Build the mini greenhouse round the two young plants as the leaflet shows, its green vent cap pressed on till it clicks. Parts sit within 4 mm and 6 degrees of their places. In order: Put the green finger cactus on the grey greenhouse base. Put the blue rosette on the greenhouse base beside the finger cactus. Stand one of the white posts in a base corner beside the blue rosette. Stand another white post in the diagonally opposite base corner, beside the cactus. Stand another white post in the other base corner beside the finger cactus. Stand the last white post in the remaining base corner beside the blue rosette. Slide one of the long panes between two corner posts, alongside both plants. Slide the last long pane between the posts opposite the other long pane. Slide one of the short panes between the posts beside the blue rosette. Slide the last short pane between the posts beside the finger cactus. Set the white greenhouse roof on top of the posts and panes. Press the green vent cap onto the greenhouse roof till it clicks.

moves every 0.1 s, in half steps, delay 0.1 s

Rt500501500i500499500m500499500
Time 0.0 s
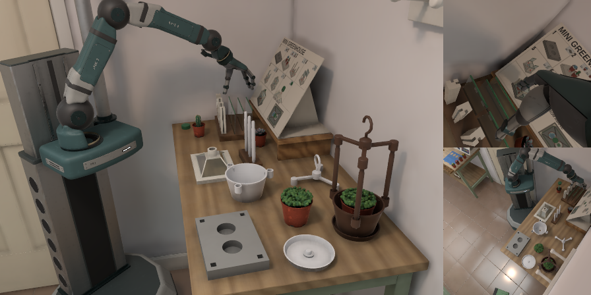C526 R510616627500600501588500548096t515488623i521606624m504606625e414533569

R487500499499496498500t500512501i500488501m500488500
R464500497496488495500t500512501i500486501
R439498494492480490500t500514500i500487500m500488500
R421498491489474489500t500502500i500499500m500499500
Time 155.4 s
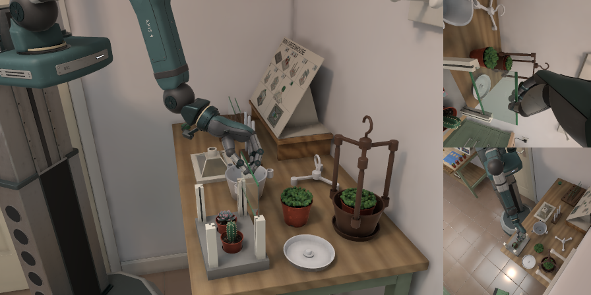C526 R511610448525568431596493528000t516539624i524553625m506553626e447489485

R500554502
R500562502
R500564502
R500556502500500500500
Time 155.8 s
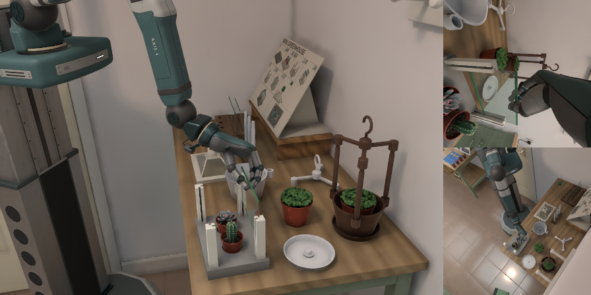C526 R511621448524569432596494528000t516539624i524553625m506553626e450498483

R500542502
R500528502
hold
R498506502
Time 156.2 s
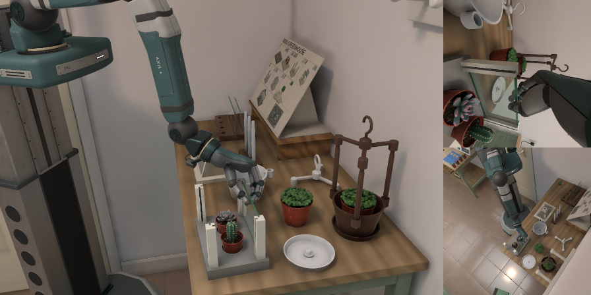C526 R511630448524569431596494528000t515539624i524553625m506553626e452507482

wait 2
Rt502508497i499497499m500496498
Rt501503499i500499499m500499499
R500504500t500499500i500501500m500501500
Rt500497500i500503500m500503500
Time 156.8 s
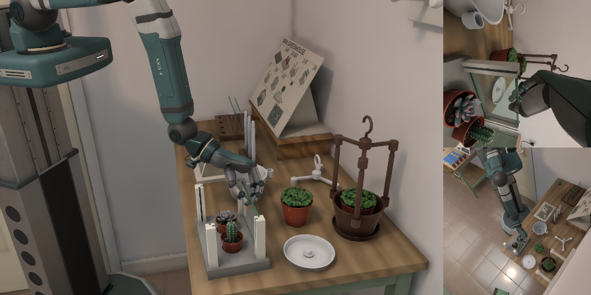C526 R511630448525569431596494528000t514539624i524553625m507553626e452507483

Rt500495500i500505500m500505500
Rt501492500i500507500m500509500
Rt501496500m500506499
Rm500503500
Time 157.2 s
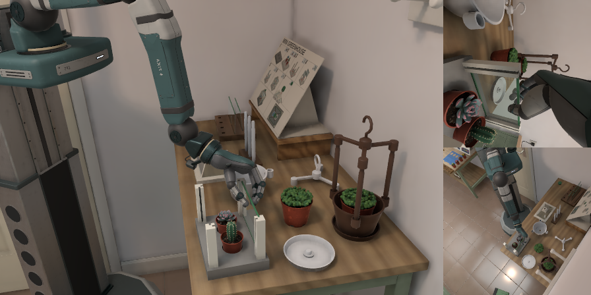C526 R511631448524569432596494528010t514534624i524559625m507559626e452508483

hold
hold
hold
R500478500
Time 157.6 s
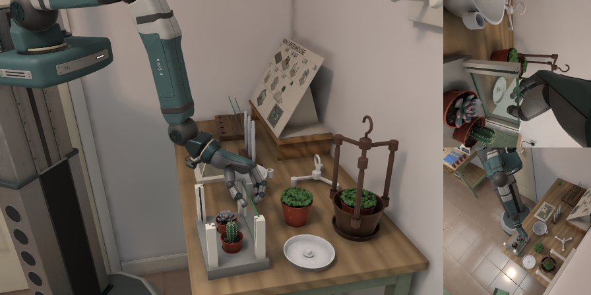C526 R511631448524569432596494528015t515532624i524562625m507562626e452508483

R500456504502500500500i500501500m500499499
R500450522506500500500t501504499i500499500m500497499
R498460544510500499500t500499500i500501500m500499500
R498460570516498497500t500504499i499498499m499498499
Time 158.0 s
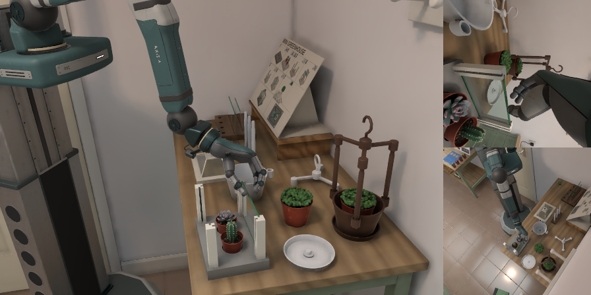C526 R511623451525571434596493528012t515534624i524562625m507560625e451501484

R497456591522498496500t501509498i499495499m499496498
R496452601524498496500t501514496i499493498m499494497
R496452603526498496500m500495498
R498454604526498498500t499491503i501504502m501505503
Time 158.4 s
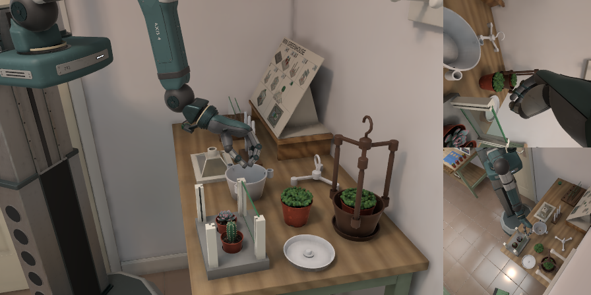C526 R510613473528580447595485528000t516545621i523556623m506555622e450487495

R498458606526498500500i501505502m501506503
R499464608526496500500
R501470610526496500500
R503480612524496502500
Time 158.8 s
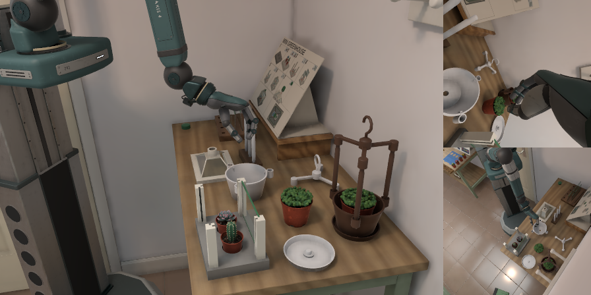C526 R510606492529587461594481527012t515533624i524561625m507560625e448479504

R505486614524496502500
R503494616524496504500
R505496616524496504500
R505498616525494506500
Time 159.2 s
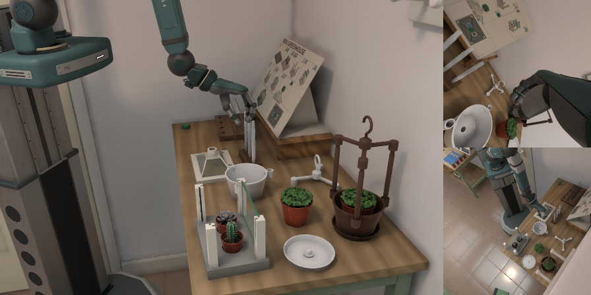C526 R510604516528593477594478526013t515533625i524561625m507561625e447475516

R505500616523496506500
R505500616523496506500
R505500618523496508500
R505498618523496508500
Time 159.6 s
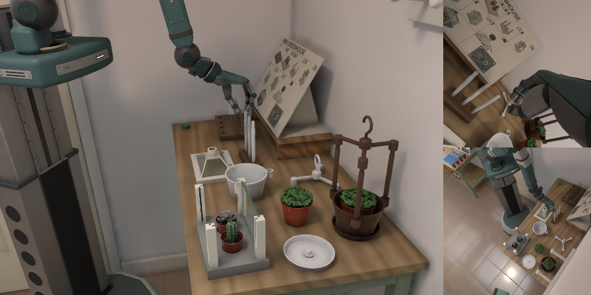C526 R511604539524597494594478525013t515533625i524561625m507561625e447474527

R505500618521498510500
R503502616521498510500
R503506616521500510500
R503514614519500511500
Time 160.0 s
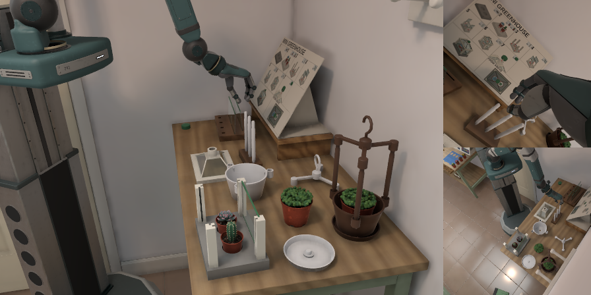C526 R512605566516598510596482523013t515533625i524561625m507561625e445477541

R503522614519500513500
R503528612519502513500
R501536610519504513500
R498542606517504513500
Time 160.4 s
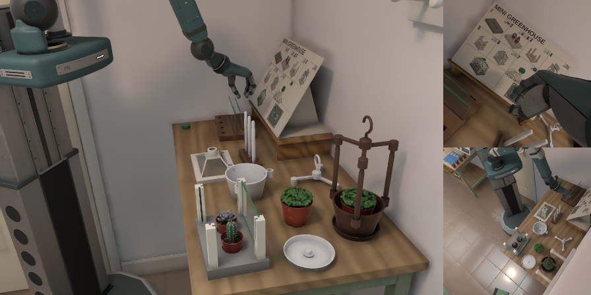C526 R513609587508597521597487520013t515533625i524561625m507561625e446482549

R498546606517504515500
R500546604515506515500
R500546604515506513500
R500546604515506513500
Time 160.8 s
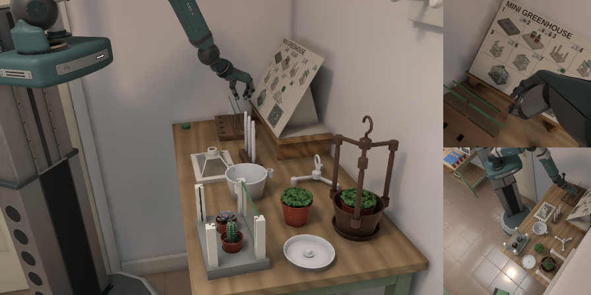C526 R513619609499595532599496516013t515533625i524561625m507561625e446494560

R500544600513508513500
R501538584511506511500
R499528560509506509500
R499514532
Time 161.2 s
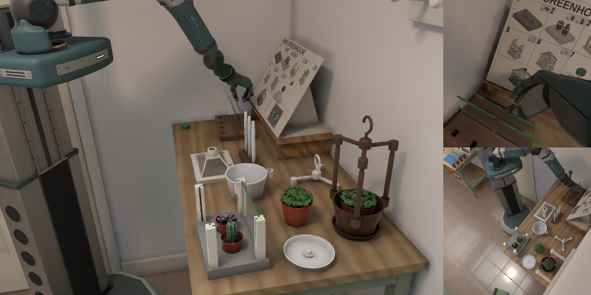C526 R513627628492591540599504511013t515533625i524561625m507561625e445509568

hold
R500500500
hold
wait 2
R494502496505500492500
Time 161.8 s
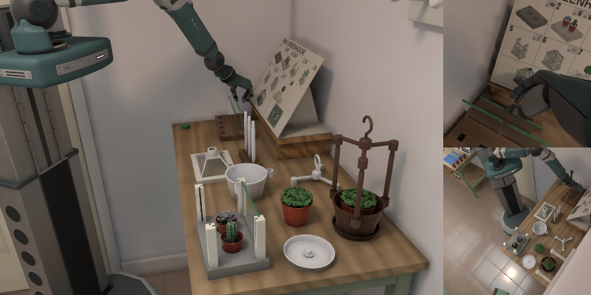C526 R512628631491591541599505510013t515533625i524561625m507561625e444512570

R488508495511500485500
R484514495515500483500
R486518495513500485500
R490528497507500489500
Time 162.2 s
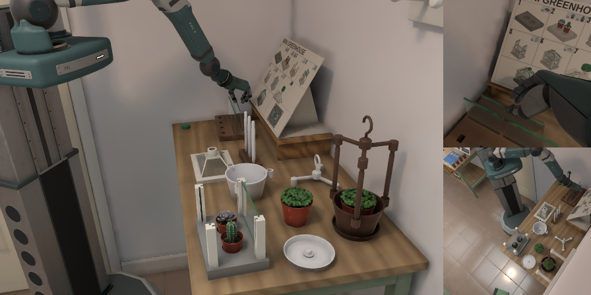C526 R511630631498588547599496510013t515533625i524561625m507561625e444513570

R496534498504500496500
R500526500
R500510500
hold
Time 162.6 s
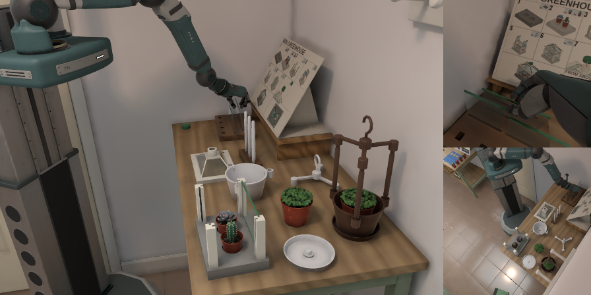C526 R510635631502586550599492510013t515533625i524561625m507561625e444519571

Rt500506500i500495500m500495500
hold
Rt500506500i500495500m500495500
Rt500506500i500495500m500495500
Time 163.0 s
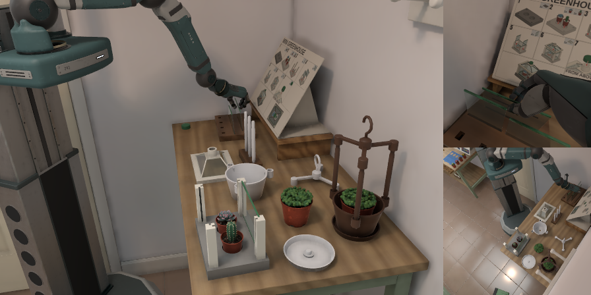C526 R510636631502586550599492510005t515537625i524557625m507557625e444519571

Rt500505500i500495500m500495500
Rt500504499i500499499m500499499
Rt501508497i499498499m499498498
Rt501513495i498496498m499496497
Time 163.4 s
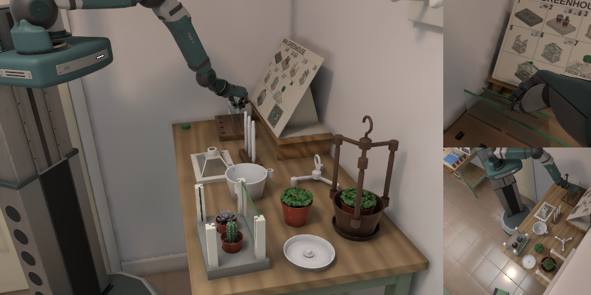C526 R510635630502586550599492510000t515539626i524554626m507554626e444519571

Ri498494498m499494497
R500494498t501512496m499493497
R498474498i499493498
R496450498m500493497
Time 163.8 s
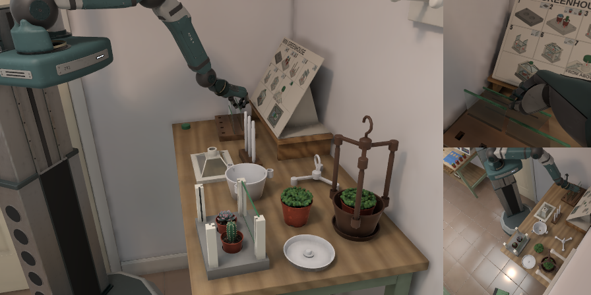C526 R510635630502586550599492510000t515541624i523555626m506554625e444518571

R496428500
R498414500498498500500
R498400500496498500500
R498390496494498500500
